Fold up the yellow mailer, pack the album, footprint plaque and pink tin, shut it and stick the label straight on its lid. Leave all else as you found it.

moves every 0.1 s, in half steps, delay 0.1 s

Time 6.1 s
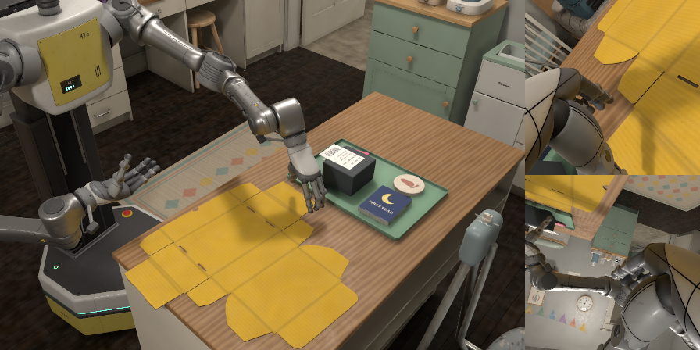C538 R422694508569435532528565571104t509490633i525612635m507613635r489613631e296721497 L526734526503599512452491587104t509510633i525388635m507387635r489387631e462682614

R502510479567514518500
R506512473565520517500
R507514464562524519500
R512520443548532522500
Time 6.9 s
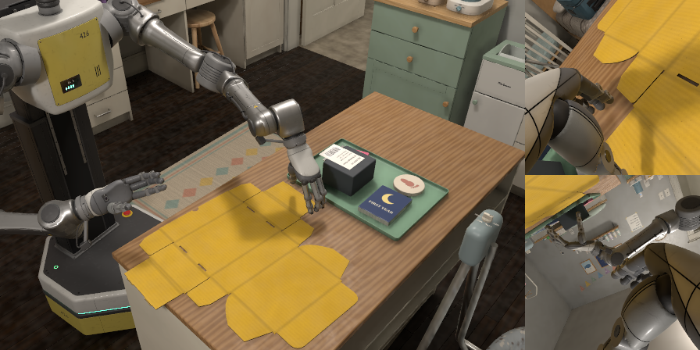C538 R428705481582465455551511585104t509490633i525612635m507613635r489613631e292728506 L526735526504599512452491587104t509510633i525388635m507387635r489387631e462683614

R516516429541528537500
R514506447551528536500
R512500457556526532500
R510498466558528529500
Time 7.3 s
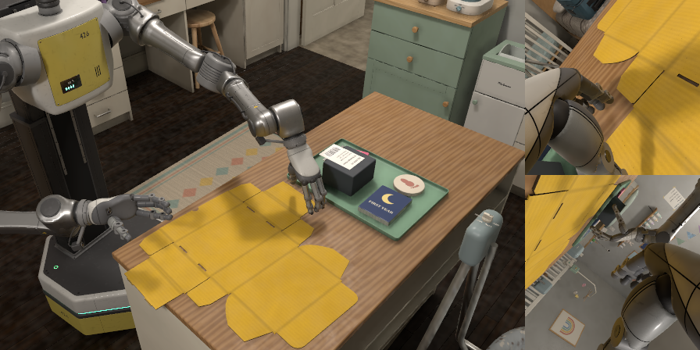C538 R431710467577497436564503577104t509490633i525612635m507613635r489613631e292717495 L526735526504599512452491587104t509510633i525388635m507387635r489387631e462683614

R508500469559528527500e531410439
R509498472560530525500e539418449
R509496475558532524500e546426456
R511496476557534523500
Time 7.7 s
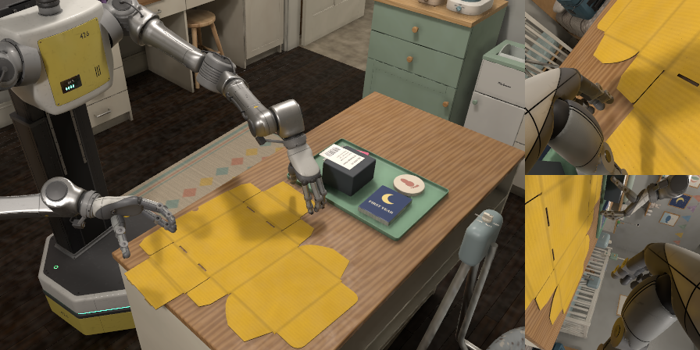C538 R433713458555547431582485556104t509490633i525612635m507613635r489613631e299695480 L526735526504599512452491587104t509510633i525388635m507387635r489387631e462683614

R511500476558536522500
R509500475556540520500
R510500478554542519500
R510502478553544518500 L497498505
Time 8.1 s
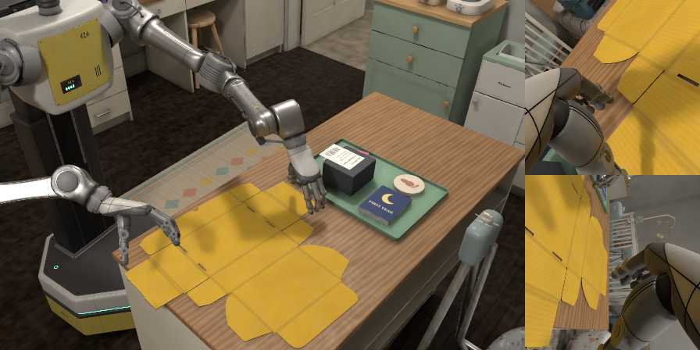C538 R434715453531577443594483528104t509490633i525612635m507613635r489613631e308687476 L526735526504599512452491587104t509510633i525388635m507387635r489387631e462683614

R510504478550544519500
R510506478548546518500
R508510477546548518500
R508522474538544518500
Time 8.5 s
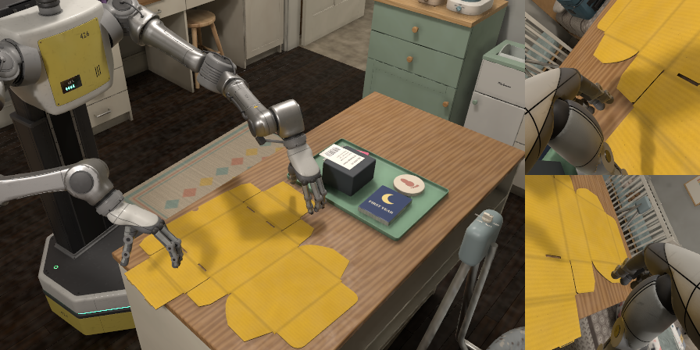C538 R435717449504596472599493490104t509490633i525612635m506613635r489613631e321683475 L526735526504599512452491587104t509510633i525388635m507387635r489387631e462683615

R508538474529536514500
R505568482514522507500
R501588491503508502500
R499562497
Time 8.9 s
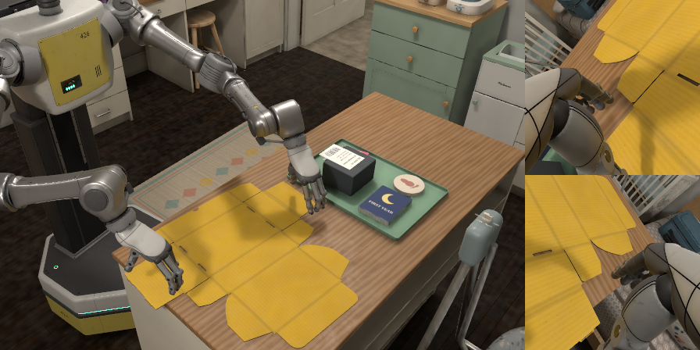C538 R436730444488599496593509464104t509490633i525612635m506613635r489613631e333687478 L526735526504599512452491587104t509510633i525388635m507387635r489387631e462683615

R499522502
hold
hold
hold
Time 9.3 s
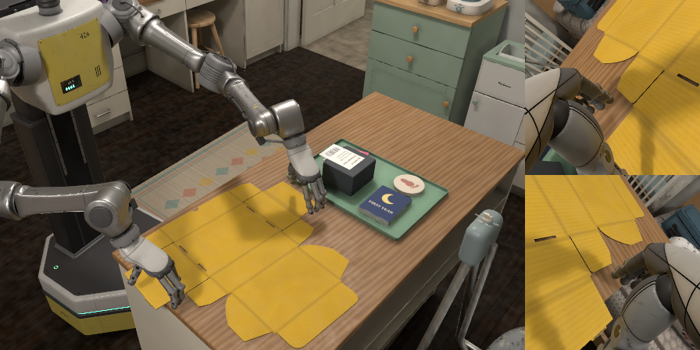C538 R436735444489599495593509464104t509490633i525612635m507613635r489613631e333689478 L526735526504599512452491587104t509510633i525388635m507387635r489387631e462683615

hold
hold
R498494503 L496496507
hold
R499496504 L496496507
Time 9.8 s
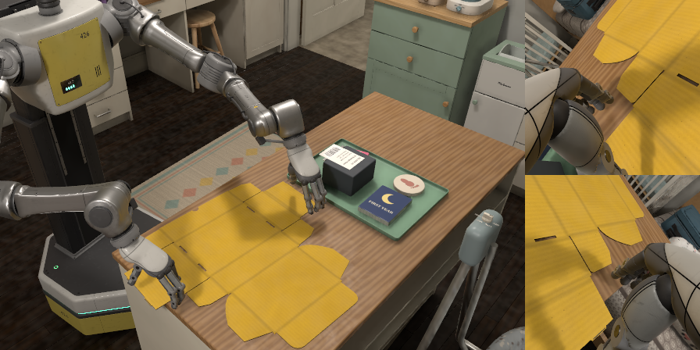C538 R436735444489599495593509464104t509490633i525612635m507613635r489613631e333689478 L526735526504599512452491587104t509510633i525388635m507387635r489387631e462683615

hold
hold
R497510505 L496512507500502500500
R494522508500498500500 L493524510
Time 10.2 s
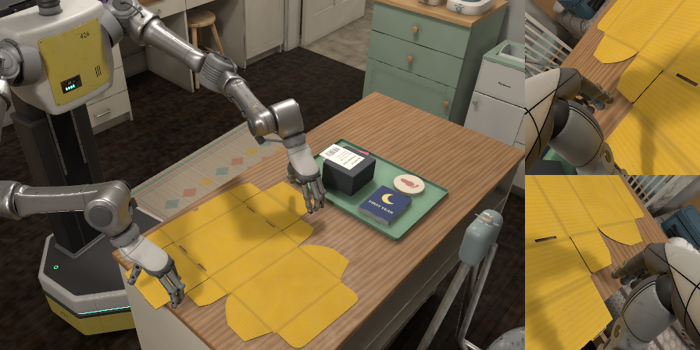C538 R436735444489599495593509464104t509490633i525612635m507613635r489613631e333689478 L526735526504599512452491588104t509510633i525388635m507387635r489387631e462684616

R494528513500496500500 L492532512500502500500
R495524511 L491528511500502500500
R497514508500498500500 L482516509500504500500
R498504506 L474504509
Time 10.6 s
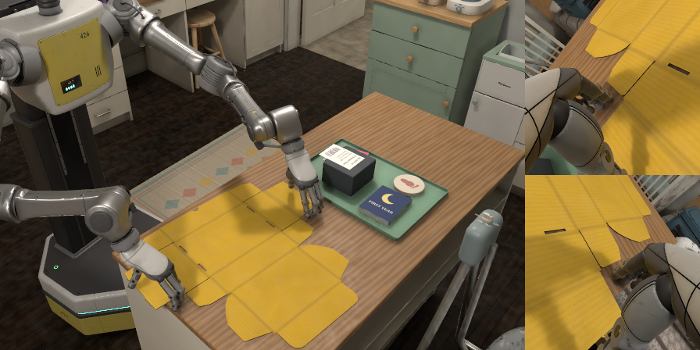C538 R435740445489599495593509466104t509490633i525612635m507613635r489613631e331691479 L525741527504599512454491588104t509510633i525388635m507387635r489387631e462687617

R497500515500496500500 L479502510
R495500526500492500500 L489502509
R482500531500488500500 L481500521502504501500
R470500531502486501500 L466500537502508501500m501503501
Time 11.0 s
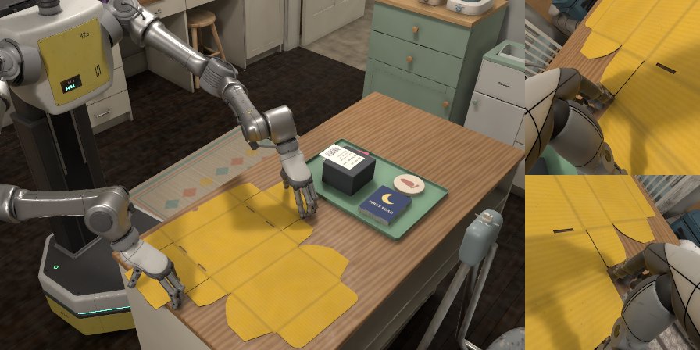C538 R435741449490599494595508469104t509490633i525612635m506613635r489613631e328692479 L521741529505599511455492589104t509510633i525387635m506385635r489387631e463692623

R460498531502486501500 L458500549502508501500e516526563
R460498531502486501500m501497501 L460500550501508503500m501503501
R461498529501484503500 L461502548501508503500
R462500528501484503500e466488494 L459502547502508501500m500502500
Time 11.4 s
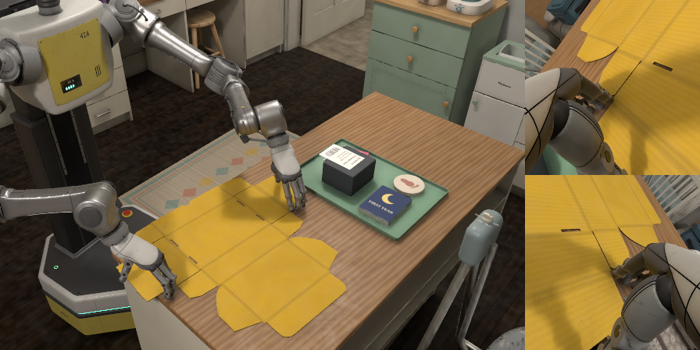C538 R428741454491599493597508478104t509490633i525613635m506613635r489613631e321692478 L513741537506599511460492591104t509510633i525387635m507387635r489387631e466697635

R462500528502486501500 L459502547502508501500
R461500529502486501500 L459500547502508504500
R461500529502486501500 L459500547502508504500
R463500531502486501500m500498500 L460500546502508501500i500501500
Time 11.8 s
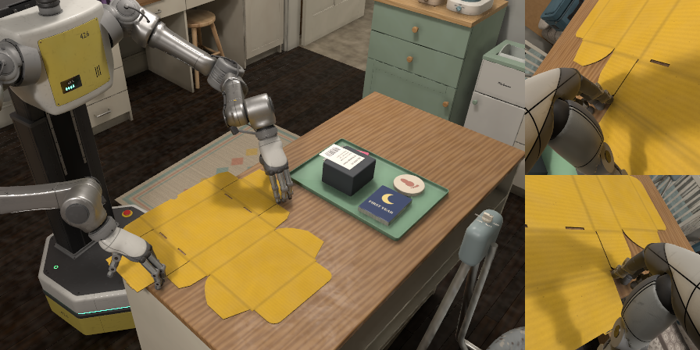C538 R420741460491599492599508489104t509490633i525613635m507613635r489613631e311690477 L505741546506599510465492593104t509510633i525387635m507388635r489387631e466702647

R463500531501486503500 L460500546502508501500
R464500529501488503500i500499500 L461500544502508501500
R475500524 L471500533
R483500515 L481500521
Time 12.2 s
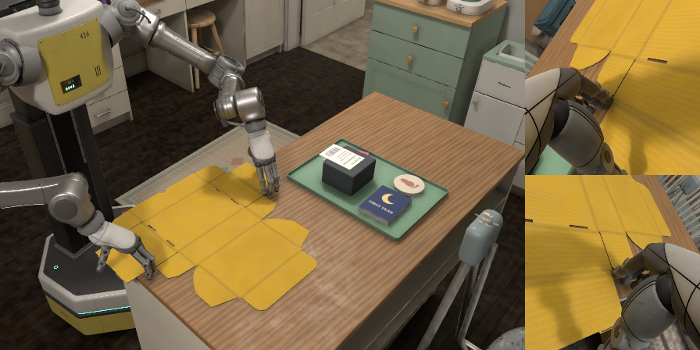C538 R411741466492599491600508500104t509490633i525612635m506612635r489613631e302687477 L495741556507599510471493595104t509510633i525387635m507388635r489387631e466706660

R493500507
hold
hold
Rm501499501e508512503 L499500504m500500501
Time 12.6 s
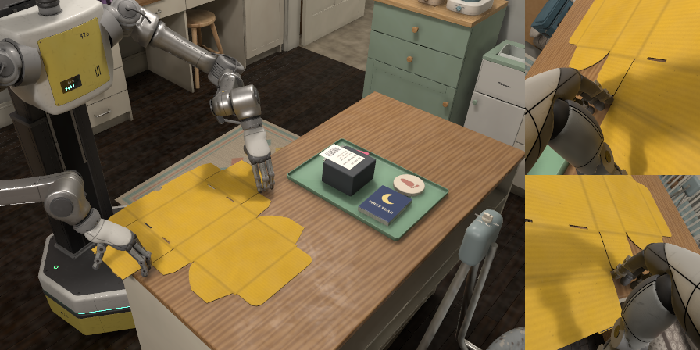C538 R410741467492599491600508500104t509490633i525612635m506612635r489613631e301687477 L494741557507599510471492595104t509510633i525388635m507388635r489387631e466706661

Re509534511
Re512550518 L501502503502500501500
Re514552519 L499502502
hold
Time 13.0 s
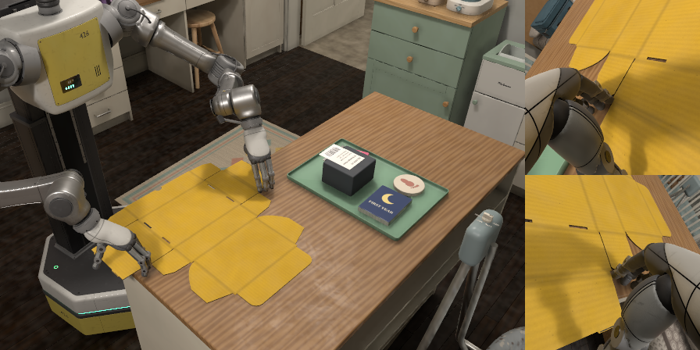C538 R410741467492599492600508499104t509490633i525612635m507613636r489613631e301693479 L494741557507599510471492595104t509510633i525388635m507388636r489387631e466706661

hold
R501500503499498502500
hold
Rm501499500 Lm500500499
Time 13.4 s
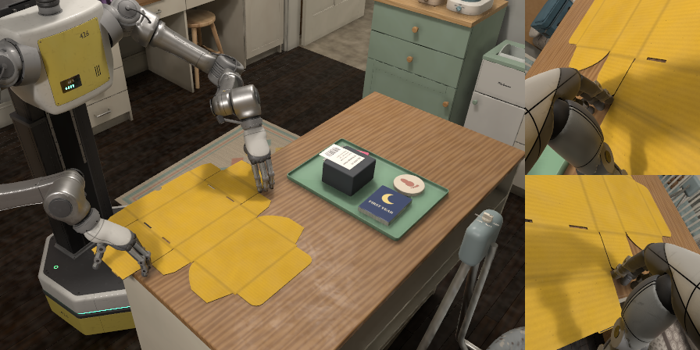C538 R410741467492599491600508500104t509490633i525612635m506613636r489613631e302696480 L494741557507599510471492595104t509510633i525388635m506388636r489387631e466706661

R500496500 L501498503
R503464492 L501466503
R508428481 L496428502
R517442461502492494500m499501500 L465430503
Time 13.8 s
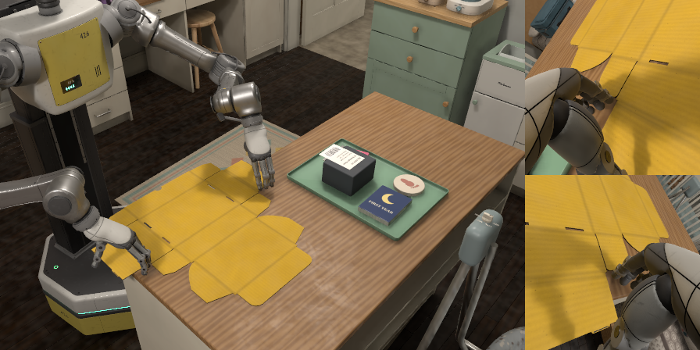C538 R411736466492599491600508500104t509490633i525612635m507612636r489613631e302695480 L494737557506599511471491595104t509510633i525388635m506388635r489387631e466705661

R527484441505484489500 L426462506
R532514430507476486500 L407488506501506503500
R533524428507472483500 L403500505501512506500
R532526430505472482500 L402504507503514507500
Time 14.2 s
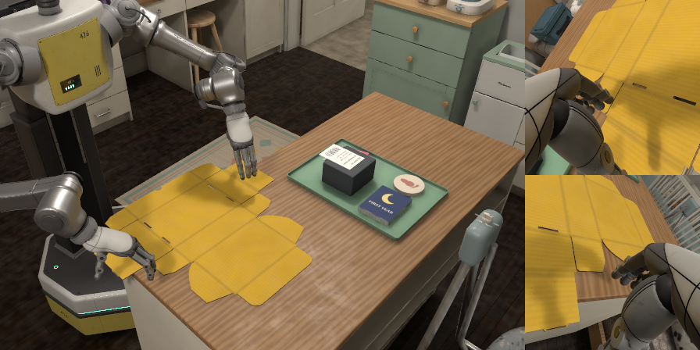C538 R417734453500600495599500514104t509490633i525612635m506613636r489613631e308691477 L479729558506599510474491596104t509510633i525388635m506388635r489387631e467704661

R531524432505472482500 L401502508503514507500
R530524433505472482500 L401502508503514507500
R530524436505472482500 L401504508503516507500
R521514461503482488500 L399504507503516507500
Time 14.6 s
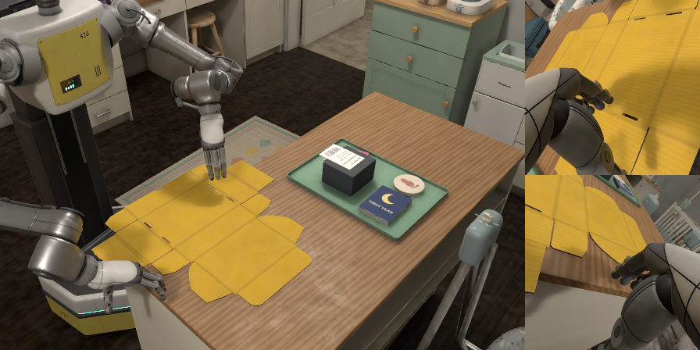C538 R426741436516599504591484537104t509490633i525612635m506613636r489613631e329692478 L455730559503599512486489598104t509510633i525388635m506388635r489387631e464709659

R507504490 L401502508503516507500
L399500507503516507500
R494496501497500501500 L403500508503514507500
L439500505502508504500
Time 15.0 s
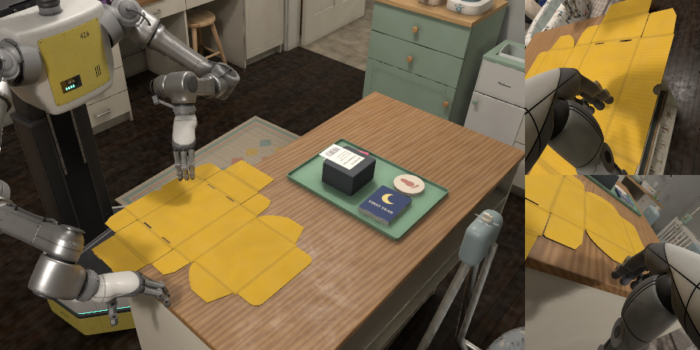C538 R426741435518598505590482539104t509490633i525612635m506613636r489613631e332691479 L436731560501599513496487599104t509510633i525388635m506388635r489387631e462712656

R501498503 L478502504
L498500503
hold
L499498502
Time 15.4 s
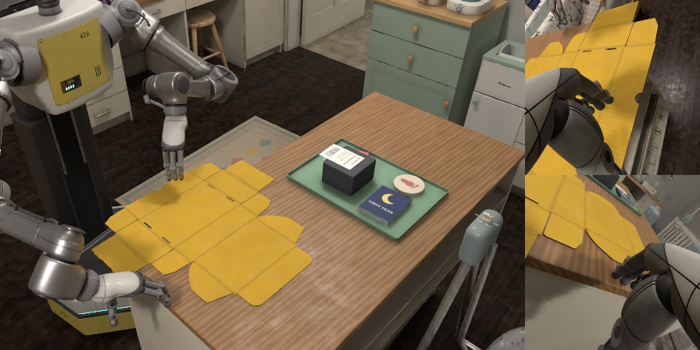C538 R427741435518598504590482540104t509490633i525612635m506613636r489613631e333691479 L431731561500599514499486599104t509510633i525388635m506388635r489387631e460714653

hold
hold
L500500500
hold
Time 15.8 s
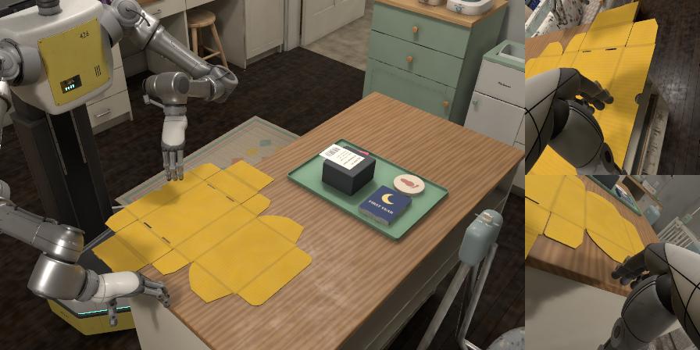C538 R426741435518598504590482540104t509490633i525612635m506613636r489613631e332691479 L431731560500599514499486599104t509510633i525388635m506388635r489387631e460714653

hold
R498496503 L501498503
hold
Lt500497501
Lt504474505i501487495m500493500r500497499
Lt510436500i502473486m499476496r498487496
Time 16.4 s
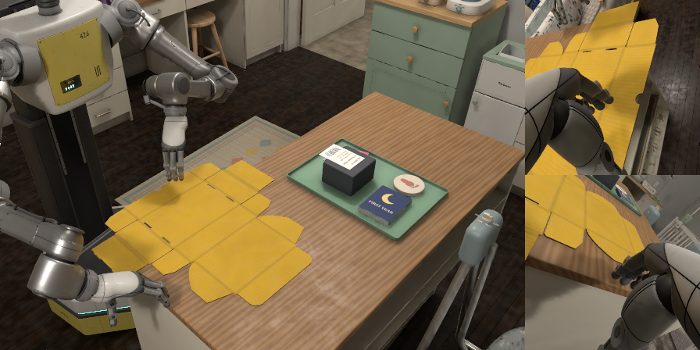C538 R426741435518598504590482540104t509490633i525612635m506613636r489613631e332691479 L431731560500599514499486599104t509508634i525387634m506387635r489387631e460714653

Lt517407480i503468479m499458484r496478491
Lt517417467i503474479m499460479r494469483
Li502484484m499478486r494472480
Li501491491m499489489
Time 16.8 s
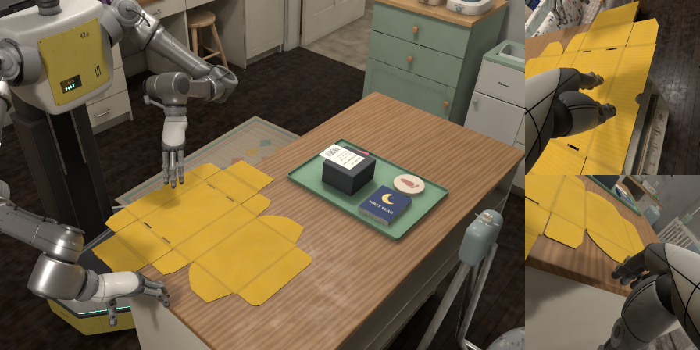C538 R426741435518598504590482540104t509490633i525612635m506613636r489613631e332691479 L431731560500599514499486599046t527410615i528354614m505341617r483357618e460714653

Lt502491490i501495494r498491491
Li500496496
Rt500503501 Li500497496
Rt504526505i501513495m500508499r500503499
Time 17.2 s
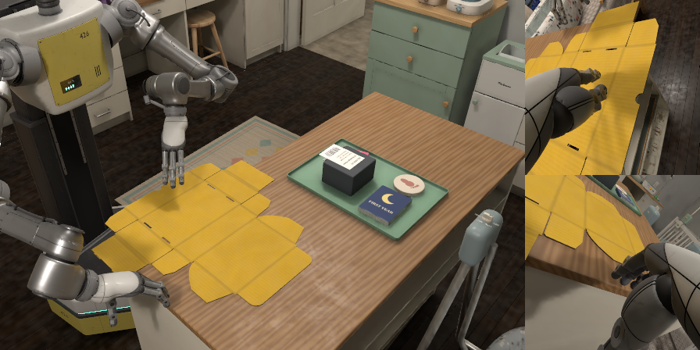C538 R426741435518598504590482540104t509490633i525612635m506613636r489613631e332691479 L431731560500599514499486599038t530396601i528348609m505335610r481343605e460714653

Rt510564500i502527486m500520496r498513496 Li501497496
Rt517593480i503532479m499536488r496522491
Rt517583467i503526479m498541478r494531483
Ri502517484r494528480 Li500497496
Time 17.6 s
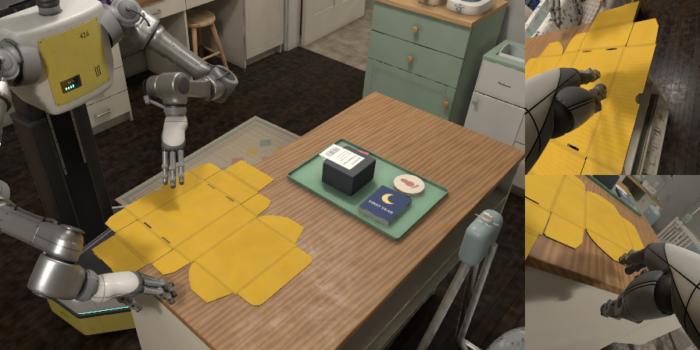C538 R426741435518598504590482540058t522568628i527641619m506644628r486632625e332691479 L431731560500599514499486599038t530396601i529348608m505335610r481343605e460714653

Ri501509491m499513488
Rt502509490i501504495m500505495r498509491
Ri500503496
R499506504499496497500 L496508499
